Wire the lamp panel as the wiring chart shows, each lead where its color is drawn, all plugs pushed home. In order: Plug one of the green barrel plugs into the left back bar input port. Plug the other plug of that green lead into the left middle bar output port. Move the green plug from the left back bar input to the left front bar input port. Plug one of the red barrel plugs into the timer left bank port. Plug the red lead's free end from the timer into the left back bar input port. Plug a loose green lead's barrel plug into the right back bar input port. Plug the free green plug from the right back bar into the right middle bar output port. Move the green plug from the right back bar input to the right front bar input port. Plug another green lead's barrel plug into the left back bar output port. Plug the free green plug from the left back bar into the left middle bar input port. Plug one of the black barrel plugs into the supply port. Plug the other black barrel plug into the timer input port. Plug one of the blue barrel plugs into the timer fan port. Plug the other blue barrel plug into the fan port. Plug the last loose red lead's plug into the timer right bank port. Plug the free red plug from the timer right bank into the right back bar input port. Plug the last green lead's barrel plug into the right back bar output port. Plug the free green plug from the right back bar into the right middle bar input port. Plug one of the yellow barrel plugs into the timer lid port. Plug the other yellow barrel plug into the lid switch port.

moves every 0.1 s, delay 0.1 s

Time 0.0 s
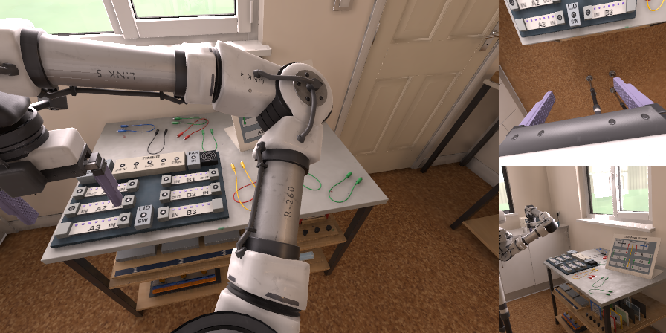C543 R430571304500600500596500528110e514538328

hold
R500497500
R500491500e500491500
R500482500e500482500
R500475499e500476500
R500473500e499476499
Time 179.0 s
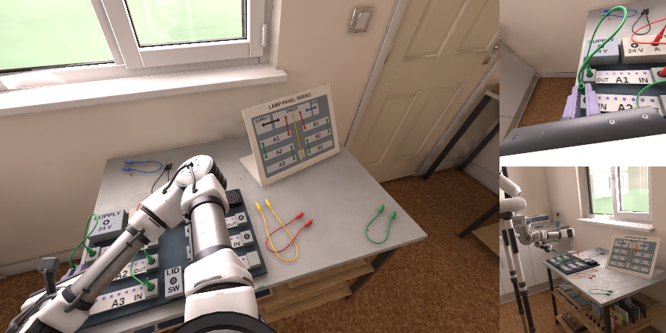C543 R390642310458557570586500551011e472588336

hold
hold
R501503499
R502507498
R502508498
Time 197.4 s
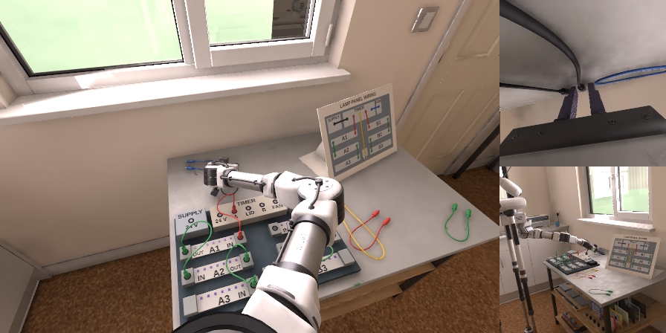C543 R476661426512557581401501514021e536594326

hold
hold
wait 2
R500499499
R500496499499500501500
R500491499497502501500
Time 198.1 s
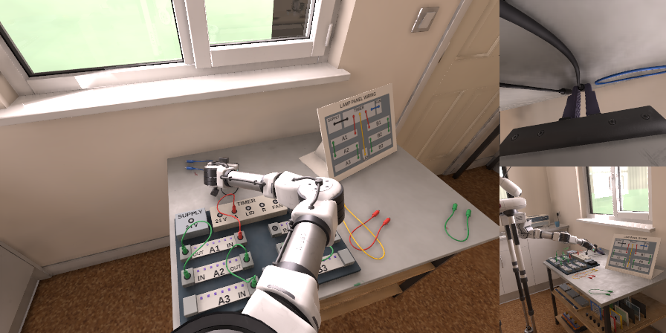C543 R476661425512557581401501514010e536594326

R500487499495504501500
R500483497493506502500e497483505
R500479496490508502500
R500476495487511503500
R499472494484513504500
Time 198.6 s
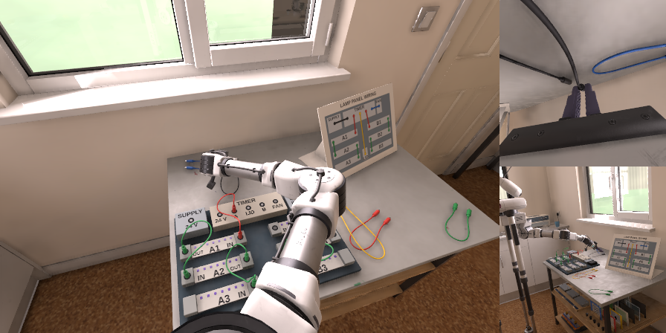C543 R476653424516566574402500522010e535587328

R499468493482515506500
R498464491480516508500
R497462489478518511500
R496461488477520513500
R494460488477521515500
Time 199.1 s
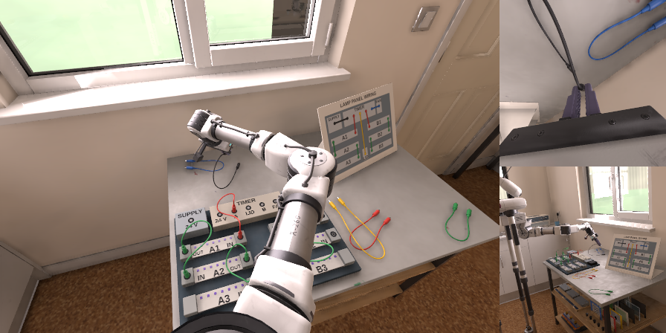C543 R475636420522588543412499547010e528578332

R492460488478521517500e475484509
R492459489479521518500e478484505
R492458489481521520500e481486506
R491458490482522521500
R490459491484522522500
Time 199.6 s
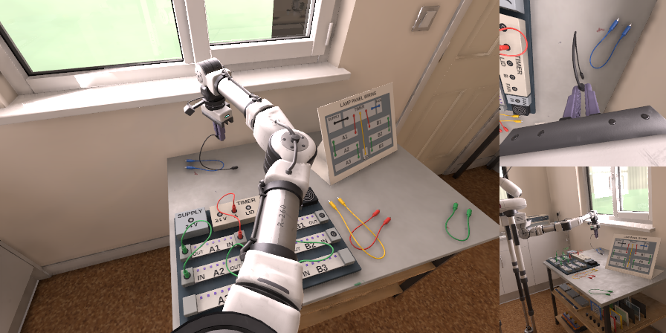C543 R472617414504600505433499574009e517570336

R489462492488523521500
R490465494491524520500
R491469495493525519500
R490472496495526517500e529505491
R490476497498528514500
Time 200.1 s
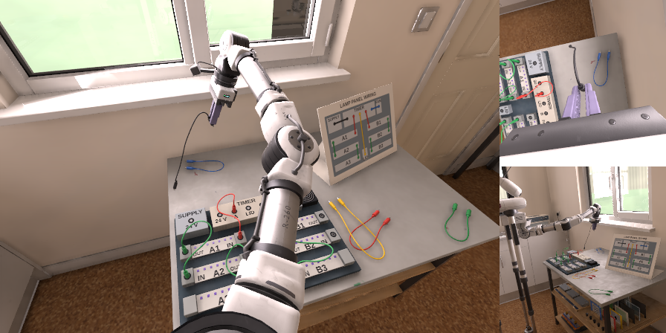C543 R466596410461592489473500596011e519570335

R490481498499530512500
R491486498500531509500
R492490499501532506500e531509484
R492494498501533504500e528500485
R493497498500534502500e521496488
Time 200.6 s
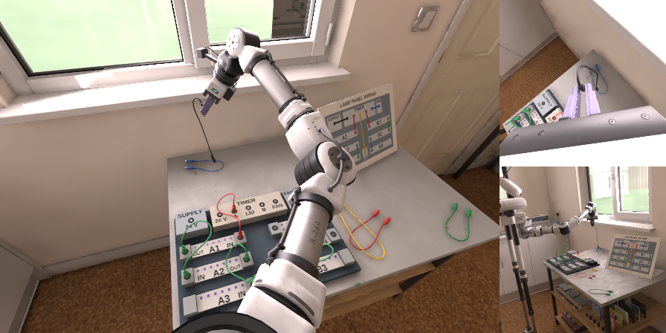C543 R461586409446583514526500597011e536573328

R494499498500535501500e516491490
R494501498500535500500
R495500498500535500500
R494499497500535500500
R495502496500535500500e492479502
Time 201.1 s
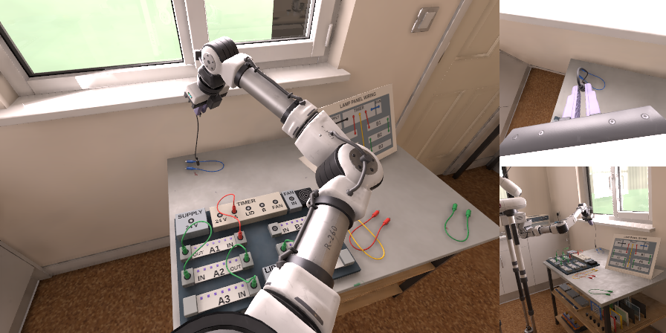C543 R458587408463582544577500564011e543570324

R495505495500535500500e486479505
R496510495500534500500e481483508
R496516495500534500500e480489509
R497521495500532500500e475494512
R497522494500530500500e475499512
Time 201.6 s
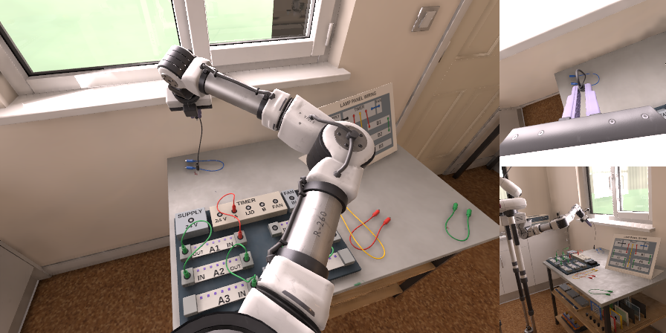C543 R456590406496582557600500508011e535560327

R497522494500526500500e476501511
R498521495500522500500e480503509
R498523492500518500500e483507508
R498526486500515500500e489510506
R497528478500512500500e494511504
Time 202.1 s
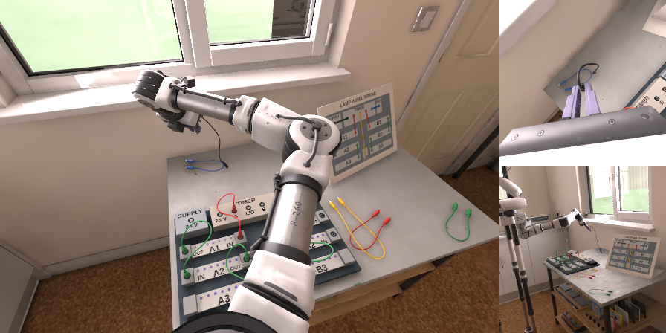C543 R455601402521582554594500465011e525561332

R497527470500509500500e500513502
R497526461499506500500e505513500
R498524454e508507498
R497523450e509493496
R498523448e507489496
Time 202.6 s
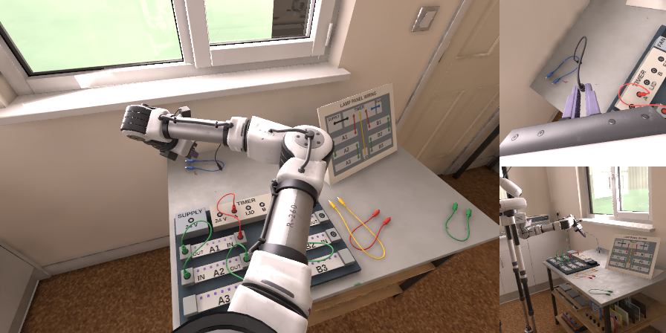C543 R453615386528582550588500452011e525567333

R497525450e500486498
R498527453e498493500
R497527457e496504503
R498529463e495510504
R498527471e491498503
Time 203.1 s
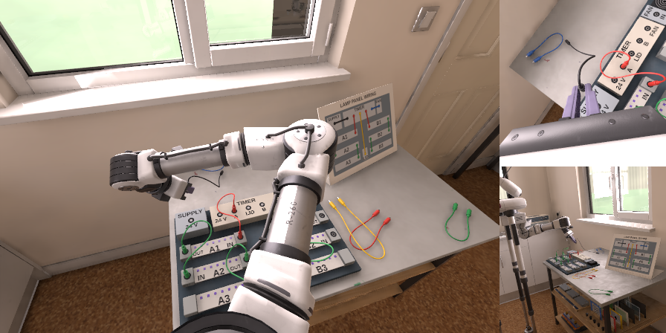C543 R452628361528582551588500452011e525564332

R499523478e490494502
R499517485e493499502
R500513492
R499509496
hold
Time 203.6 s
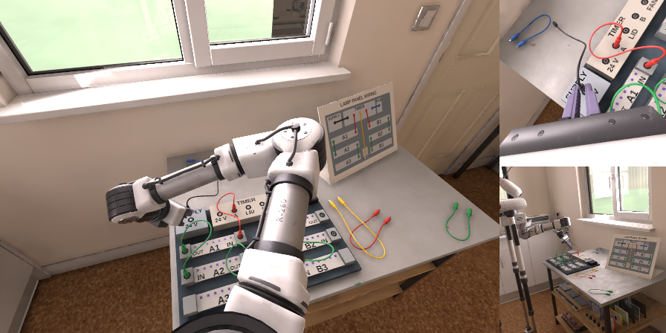C543 R452638351528582550587499452011e521564334

hold
hold
hold
R501503500
R501507500
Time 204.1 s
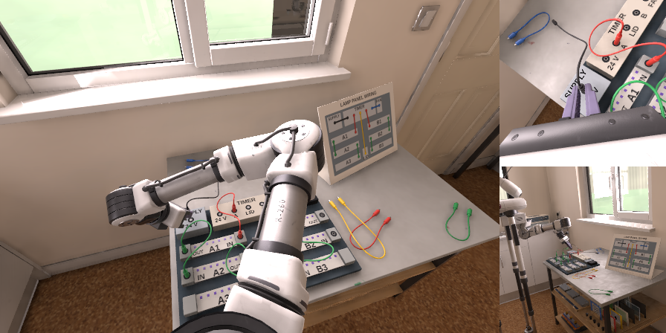C543 R452639350528582550588499452011e521565334

R500508500
R499507500
R500506500
R500506500
R500507500
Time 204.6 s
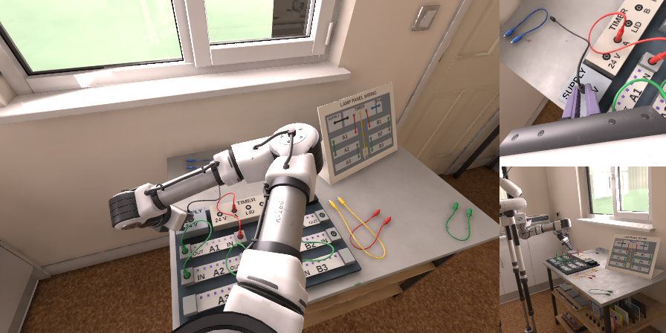C543 R452643350528582550588499452011e521567334

R500507499
R500508499
R500510499
R500512499e498504501
R500513499
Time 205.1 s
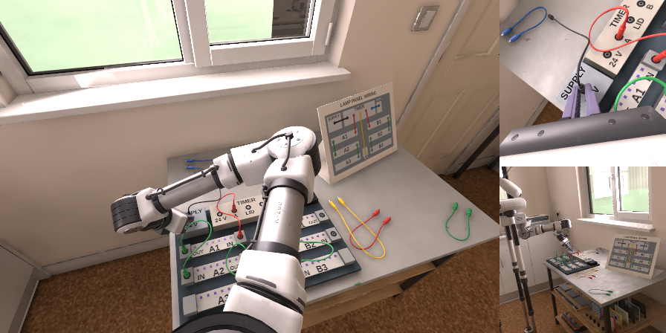C543 R452645351528581551588500452011e520569335

hold
hold
hold
R500506500
R500503500
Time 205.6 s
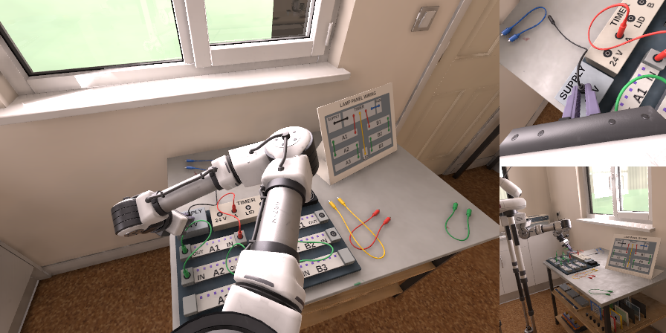C543 R452647351529580552587500452011e519569335

R500501500
R500500499
R500499499
hold
hold
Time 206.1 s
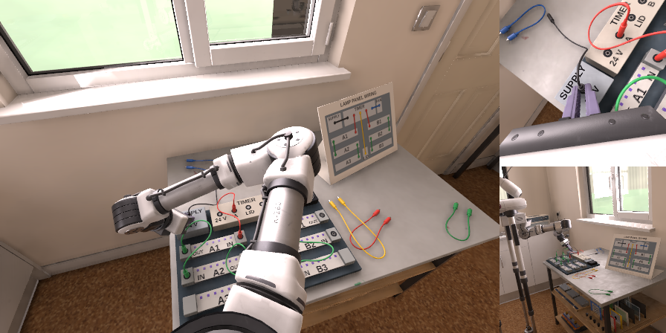C543 R452646350528582551588500452011e520569335

R500499499500500500515
hold
hold
hold
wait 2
R500498499
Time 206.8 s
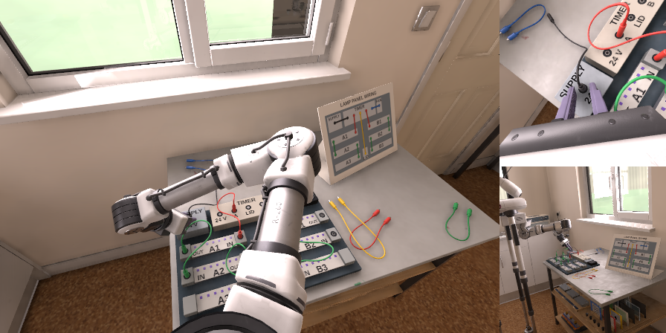C543 R452646350528582550588500452026e520569335

R498495497
R496490495500499501500
R495484494500497501500
R495478495499493501500e503484496
R495474497498489500500e508478494
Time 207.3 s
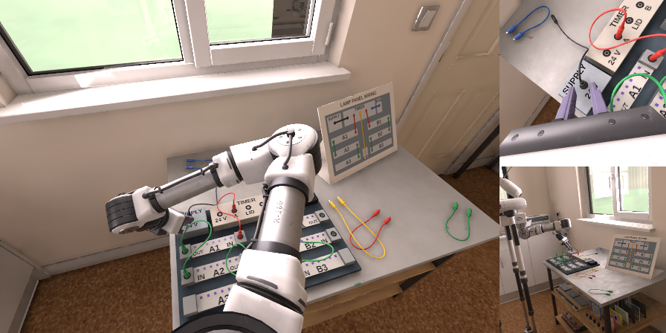C543 R450641348526582551589500454026e520567335

R495471501498484501500
R496470505498480501500
R498471511497476501500
R499473515496473500500e537482479
R500477518496471500500
